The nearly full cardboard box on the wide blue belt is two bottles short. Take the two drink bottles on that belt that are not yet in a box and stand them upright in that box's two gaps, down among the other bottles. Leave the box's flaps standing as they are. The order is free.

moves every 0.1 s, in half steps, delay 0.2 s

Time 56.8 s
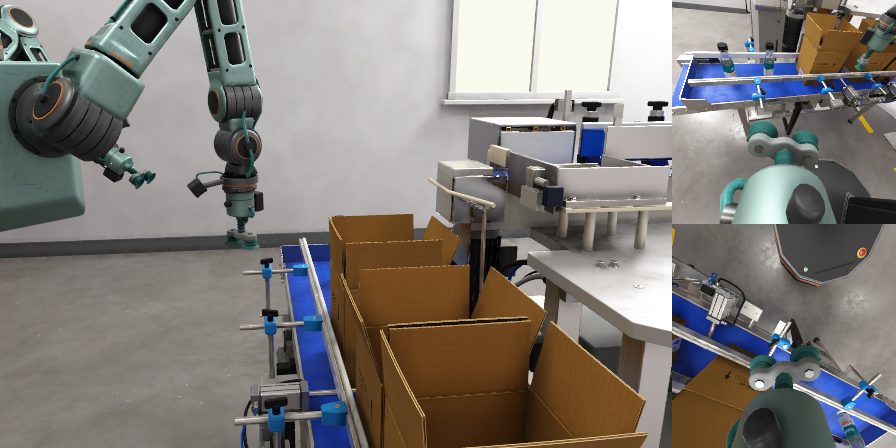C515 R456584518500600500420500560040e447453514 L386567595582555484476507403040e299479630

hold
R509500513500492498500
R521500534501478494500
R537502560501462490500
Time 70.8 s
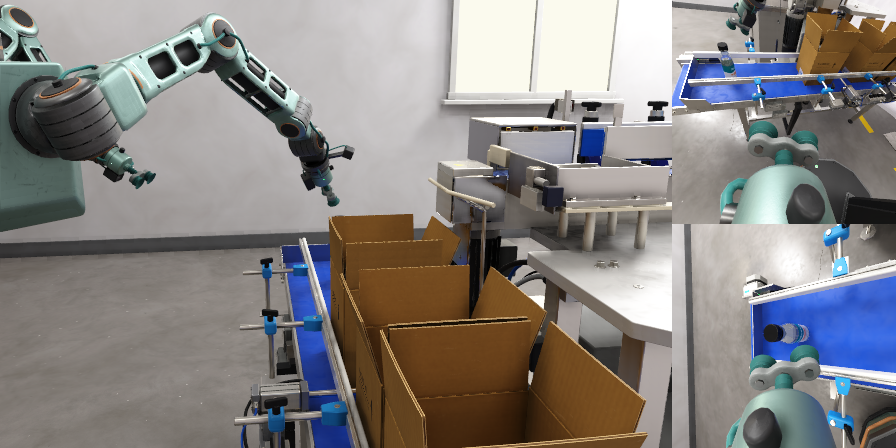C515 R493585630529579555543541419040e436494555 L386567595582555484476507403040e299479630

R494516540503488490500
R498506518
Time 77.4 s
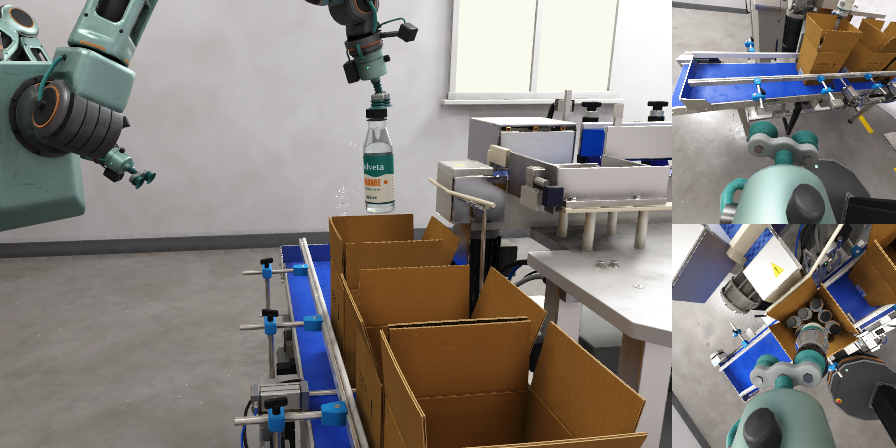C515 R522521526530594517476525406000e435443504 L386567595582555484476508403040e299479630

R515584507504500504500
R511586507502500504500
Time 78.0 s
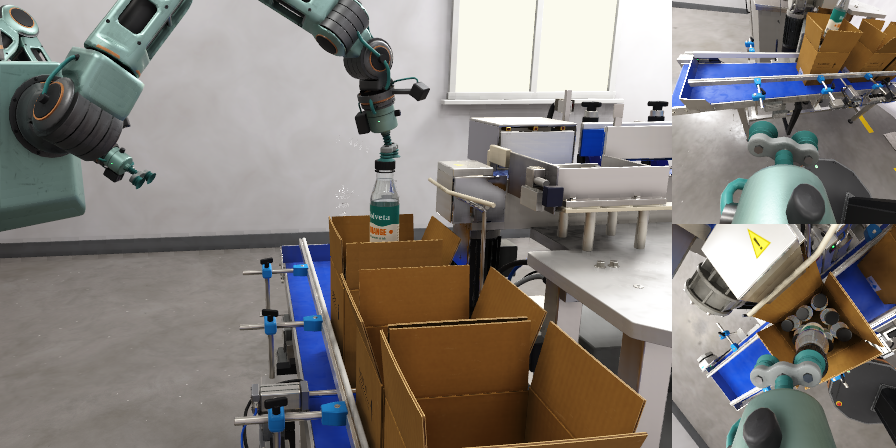C515 R527549528525595516476523406000e449453511 L386567595582556484476507403040e299479630

R498550498
R498544500
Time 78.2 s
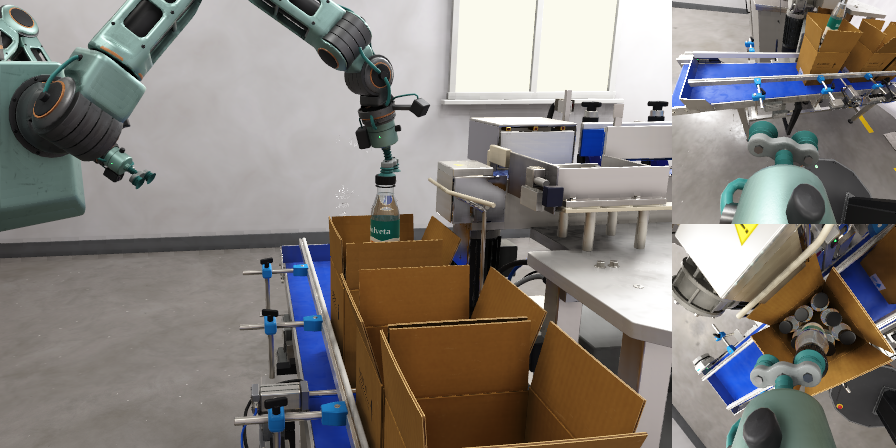C515 R527553528525595516475523406000e452456512 L386567595582556484476507403040e299479630

R498542500
R500542500
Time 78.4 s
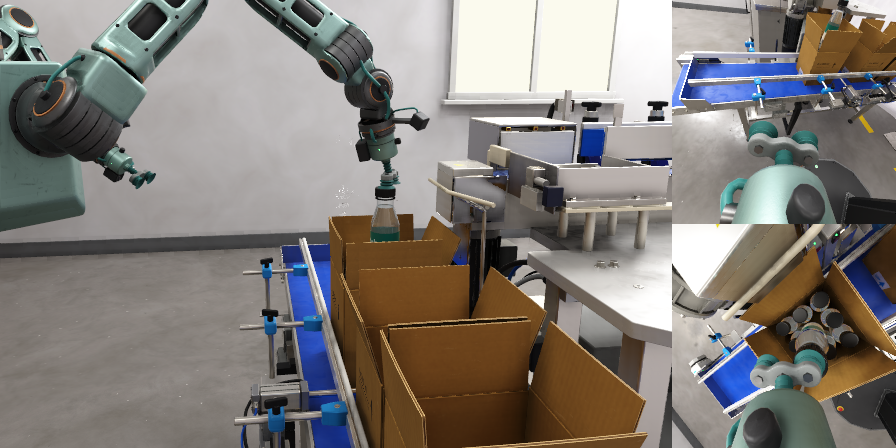C515 R527559528525595516475523406000e454458513 L386567595582556484476507403040e299479630

R500542500
R500546500
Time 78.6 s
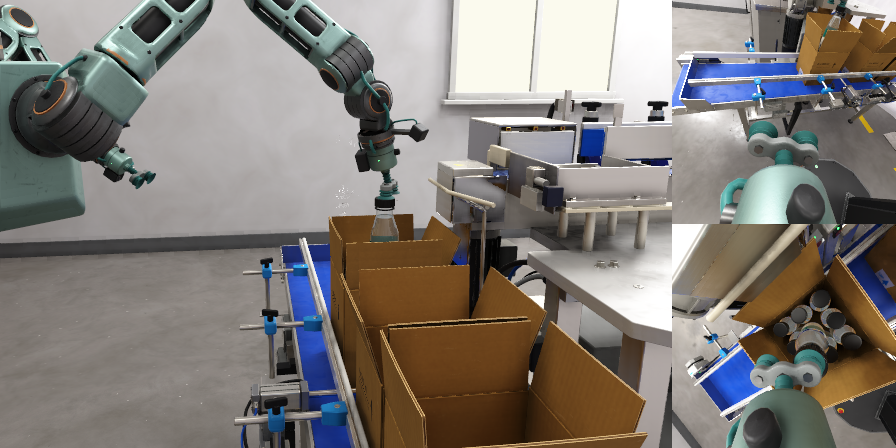C515 R527565528525595516475523406000e456461515 L386567595582555484476507403040e299479630

R500548500
R500552500
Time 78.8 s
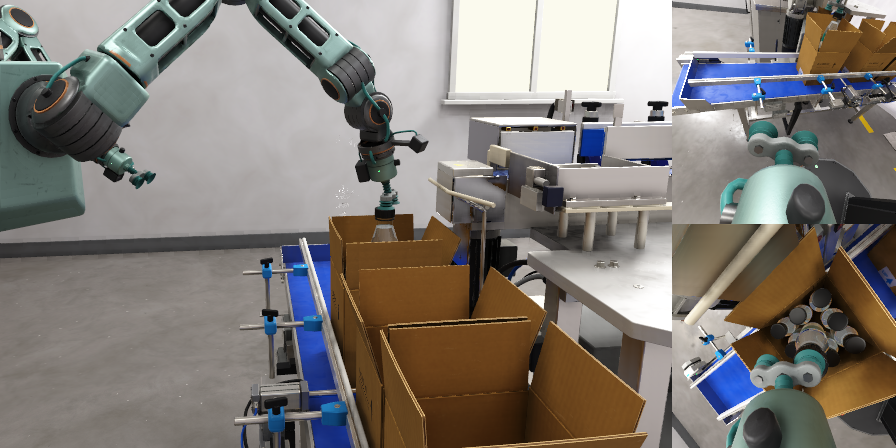C515 R527569528525595516475523406000e458464516 L386567595582556484476507403040e299479630

R498558500
R498560498
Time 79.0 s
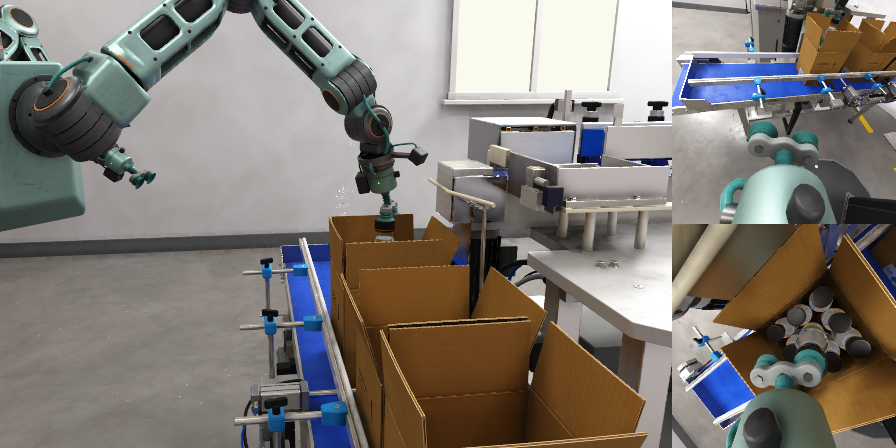C515 R527575528525595516476523406000e461467517 L386567595582555484476507403040e299479630

R500560498
R500558500e528540503
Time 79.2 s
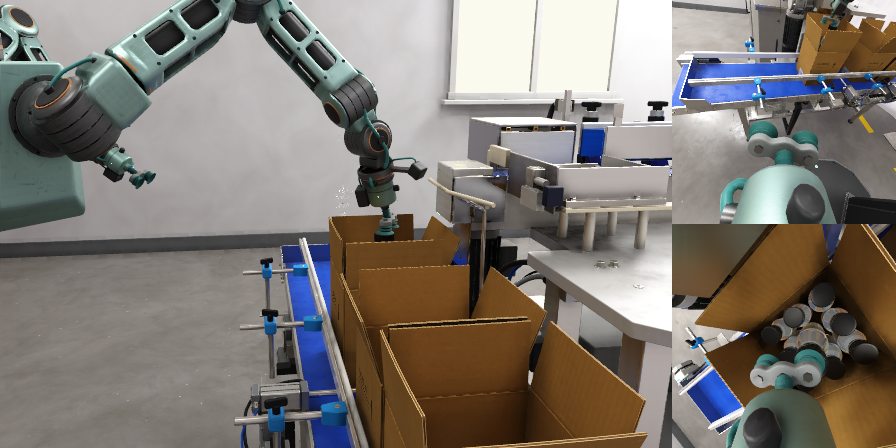C515 R527582528525595516475523406000e464472518 L386567595582556484476507403040e299479630

R500554500504500498500e526538500
R498546500e522534500
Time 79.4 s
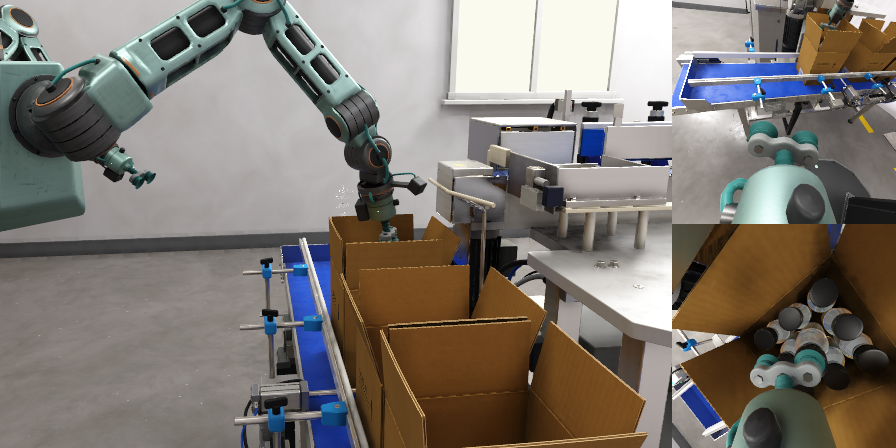C515 R527588528525595516475523406000e467476520 L386567595582556484476507403040e299479630

R498538500e518528500
R500530500e514522497
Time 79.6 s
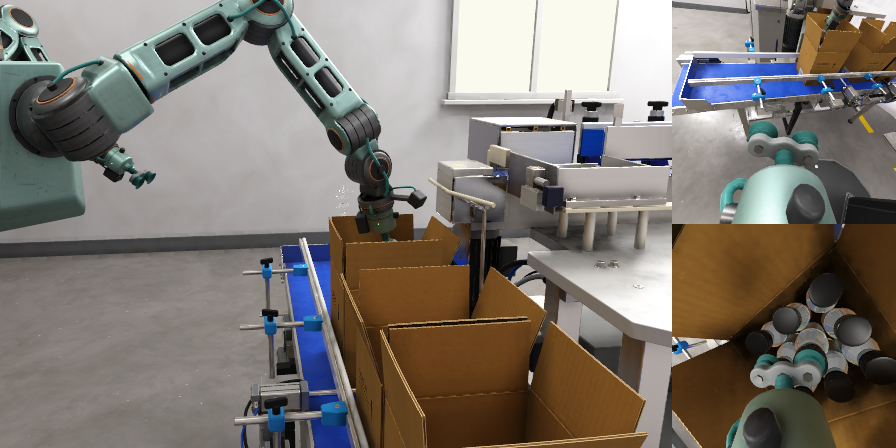C515 R527594528525596516476522406000e469480520 L386567595582556484476507403040e299479630

R500524500e512518497
R500512500e509508493
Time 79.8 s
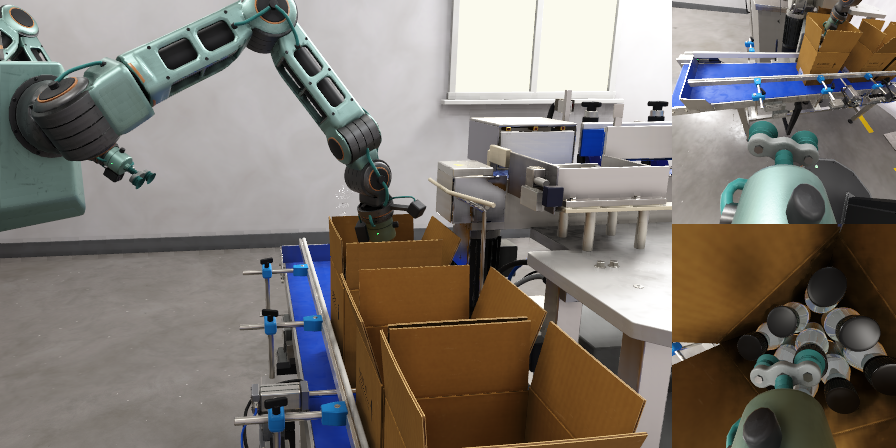C515 R527598528525596516476522406000e470483521 L386567595582555484476507403040e299479630

R498502500e505500492
Re503500494
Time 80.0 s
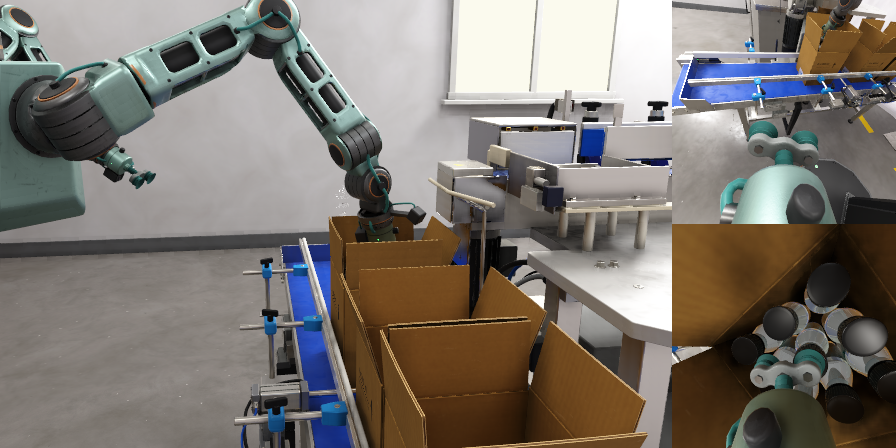C515 R527599528525596516476522406000e471484521 L386567595582555484476508403040e299479630

Re505502494
Re505500492
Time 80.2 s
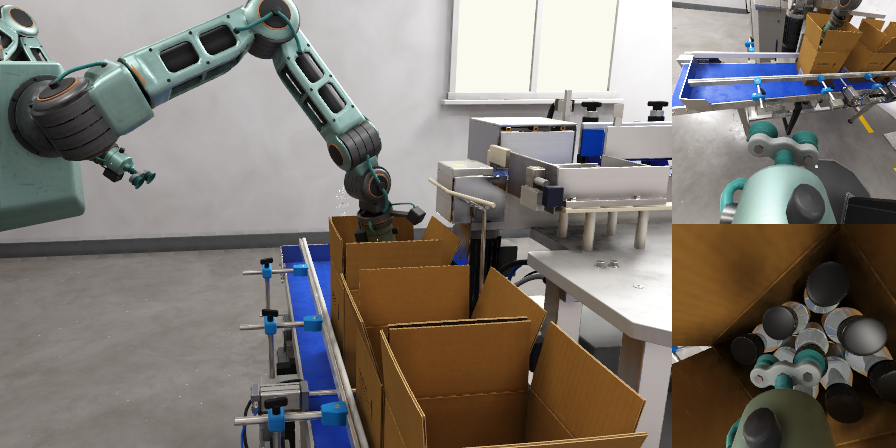C515 R527599528525596516476522406000e470484521 L386567595582555484476508403040e299479630

Re505500492
Re505500492
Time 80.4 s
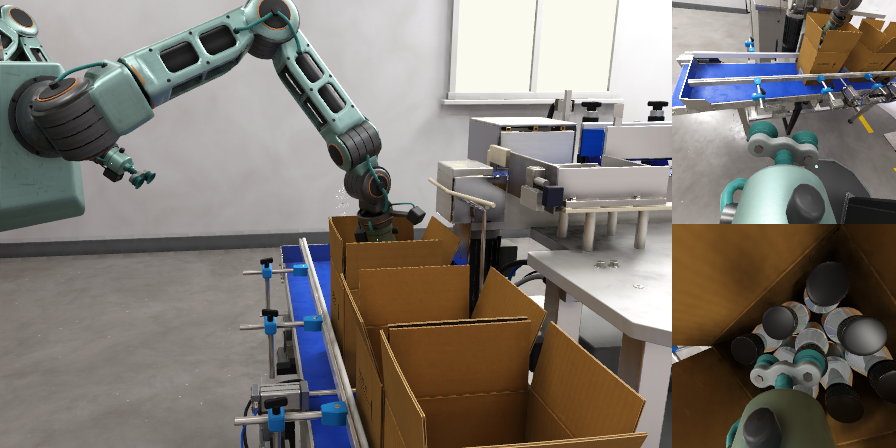C515 R527599528525596516476522406000e470484522 L386567595582555484476507403040e299479630

R500500500500500500530
hold
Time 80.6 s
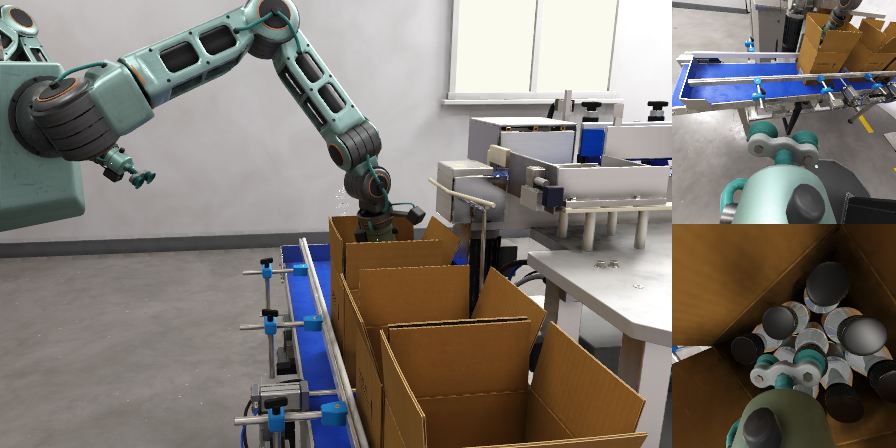C515 R527599528525596516476522406000e470484522 L386567595582555484476507403040e299479630

hold
hold
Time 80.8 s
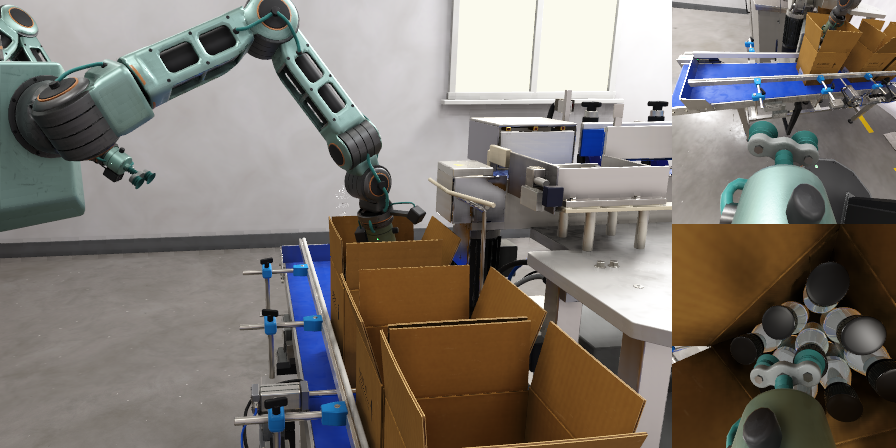C515 R527599528524596514475520405000e470485522 L386567595582555484476508403040e299479630

hold
hold
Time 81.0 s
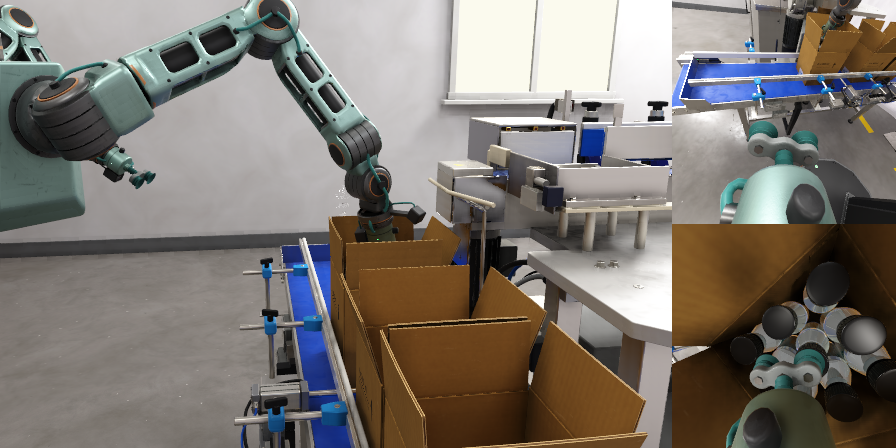C515 R527599528525596515475521405040e470484522 L386567595582555484476507403040e299479630

hold
hold
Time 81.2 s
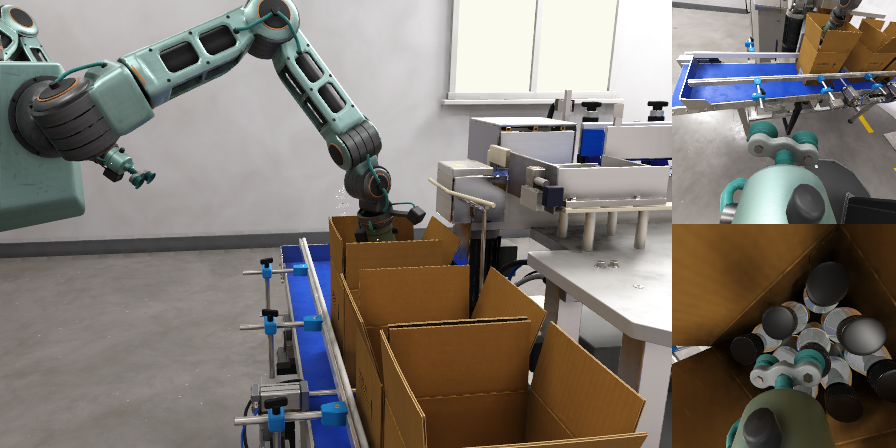C515 R527599528525596515475522405040e470484522 L386567595582555484476507403040e299479630

R500498500
R500482500
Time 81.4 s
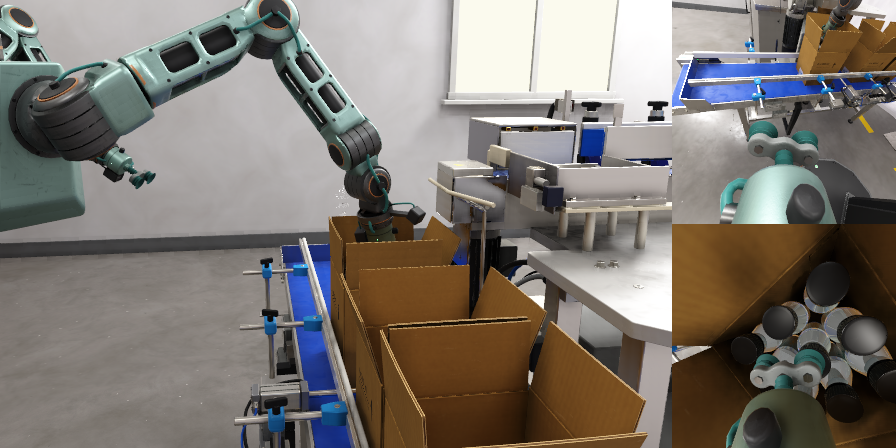C515 R527599528525596516476522406040e470484522 L386567595582555484476507403040e299479630

R500460500
R500432500502500498500
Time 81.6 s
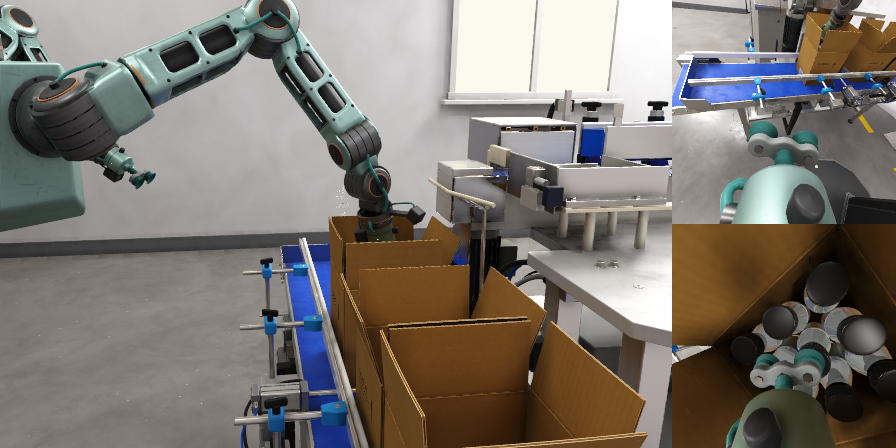C515 R527596528525596516475522406040e470483521 L386567595582556484476507403040e299479630

R498410498
R498400498502500498500
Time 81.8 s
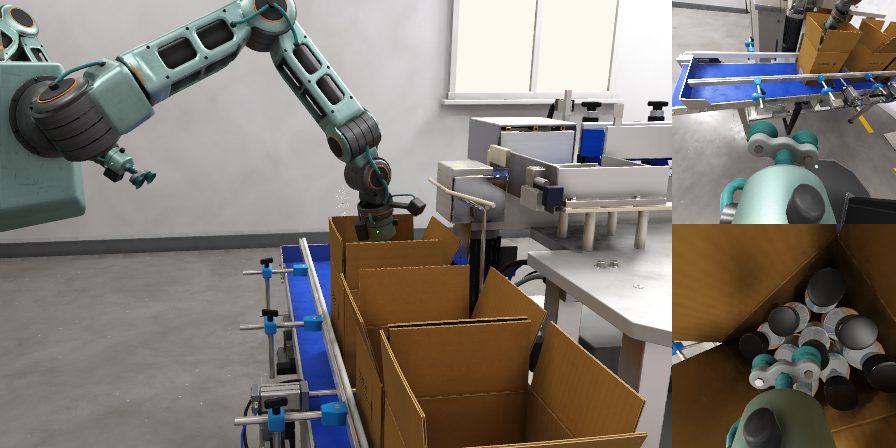C515 R527588528526595517476523406040e467478520 L386567595582556484476507403040e299479630

R498400496502500496500
R494402495502500496500
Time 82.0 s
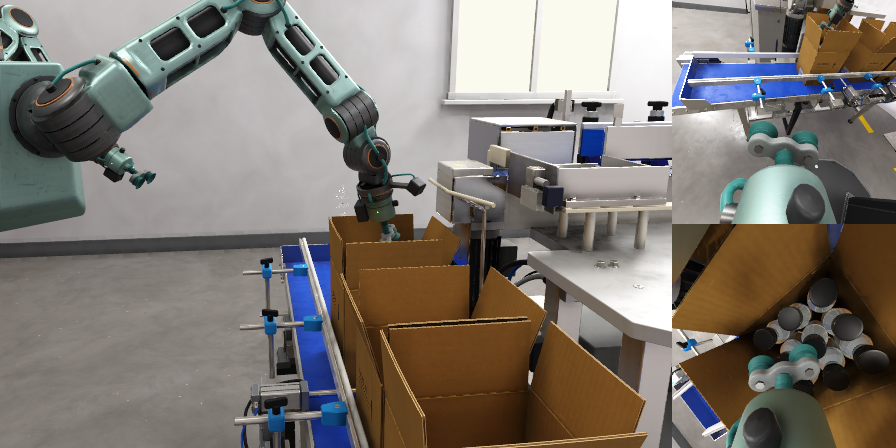C515 R526580527526595517476524406040e463470518 L386567595582555484476507403040e299479630

R488404495503500494500
R475408490503502490500
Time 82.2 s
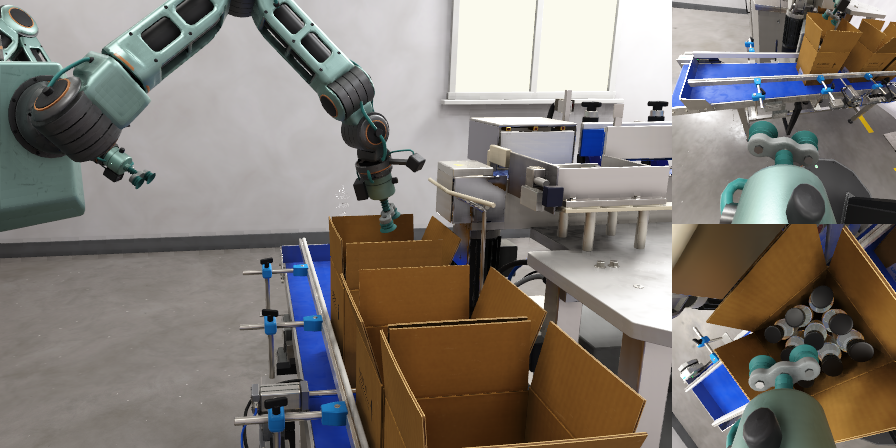C515 R526566527529594518476526406040e458463516 L386567595582555484476507403040e299479630

R461414484503502486500
R453420482506500482500
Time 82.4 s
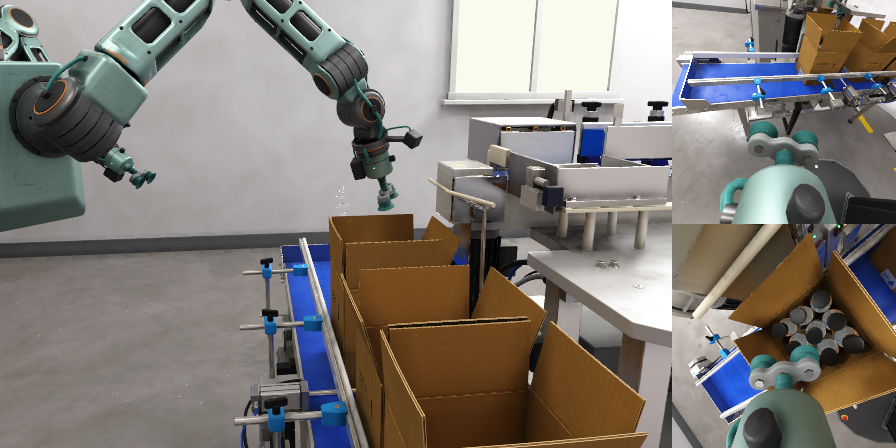C515 R522557525533592519477528407040e451456515 L386567595582556484476507403040e299479630

R451430482506500482500e422446477
R461448484505500486500
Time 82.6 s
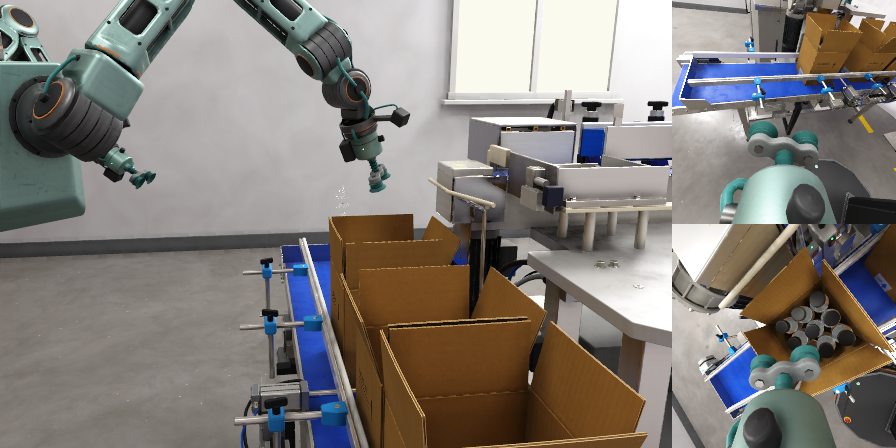C515 R518550524538590521479531407040e442450513 L386567595582555484476507403040e299479630

R475466490503500492500
R488484495500500496500
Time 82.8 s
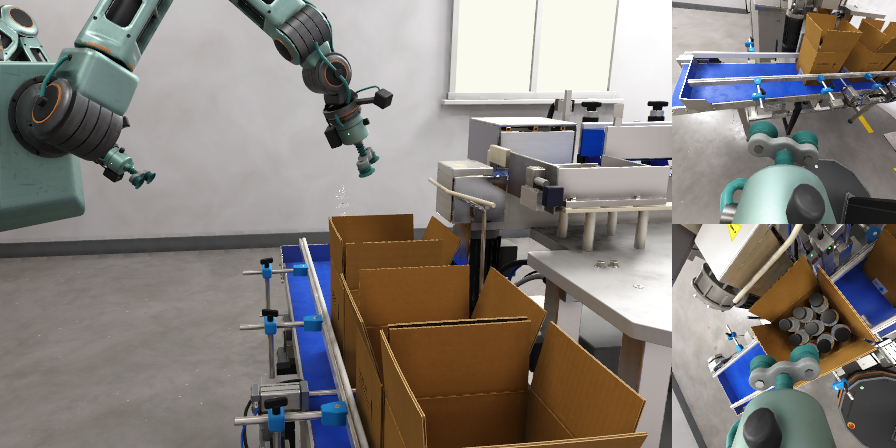C515 R513543522544587523481534408040e435445510 L386567595582555484476508403040e299479630

hold
hold
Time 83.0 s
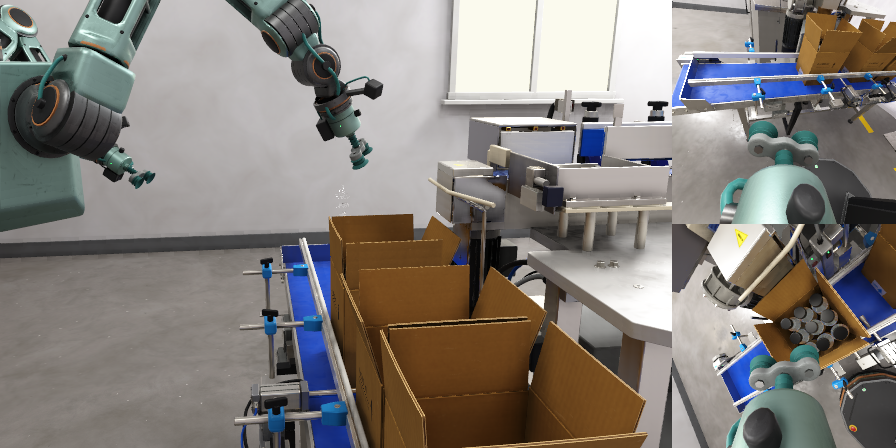C515 R512542521545586523481534408040e432444510 L386567595582555484476507403040e299479630

hold
hold
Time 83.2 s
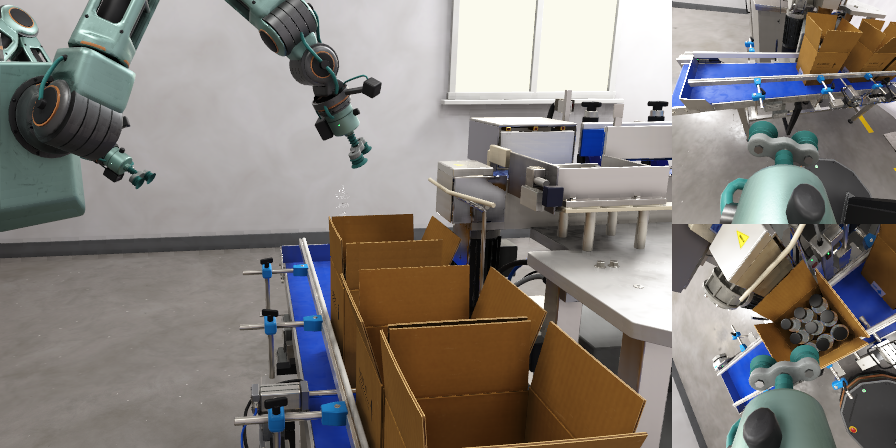C515 R512542521545587523481534408040e432444510 L386567595582555484476507403040e299479630

hold
hold
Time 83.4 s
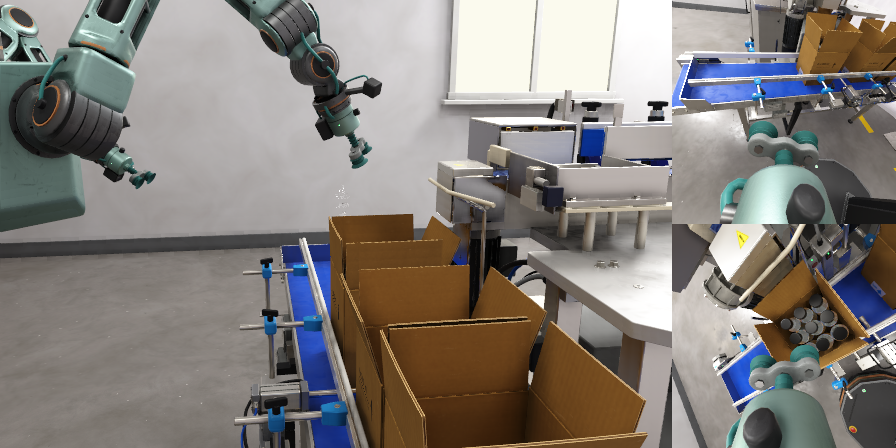C515 R512542521545587523481534408040e432444510 L386567595582555484476508403040e299479630

hold
hold
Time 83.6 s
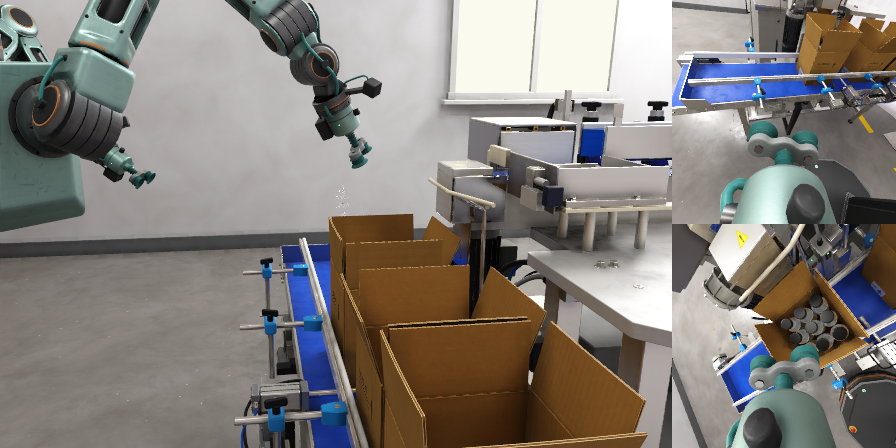C515 R512542521545587523481534408040e432444510 L386567595582555484476507403040e299479630

hold
hold
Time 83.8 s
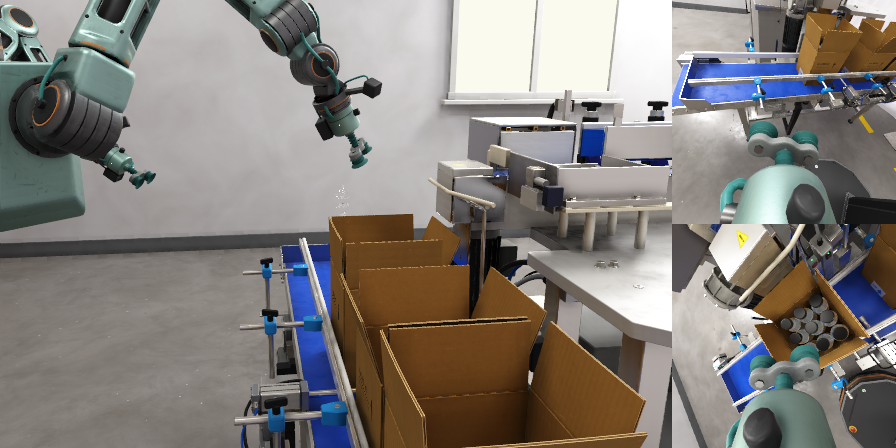C515 R512542521545587523481534408040e432444510 L386567595582555484476507403040e299479630

hold
hold
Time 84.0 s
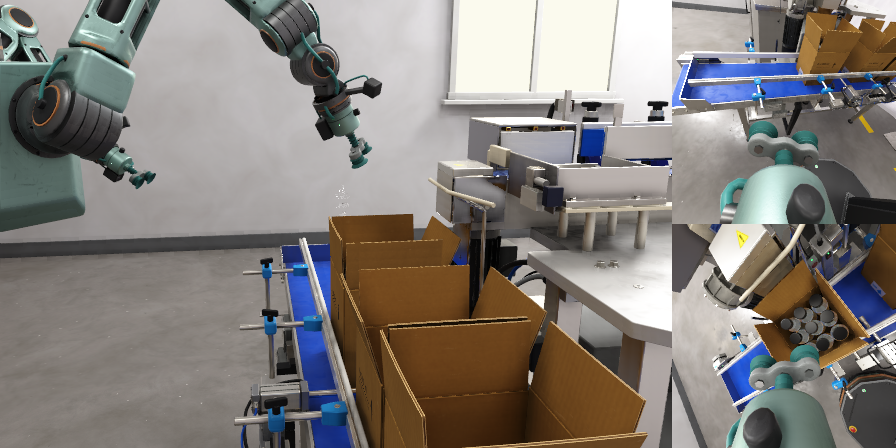C515 R512542521545587523481534408040e432444510 L386567595582555484476507403040e299479630

done
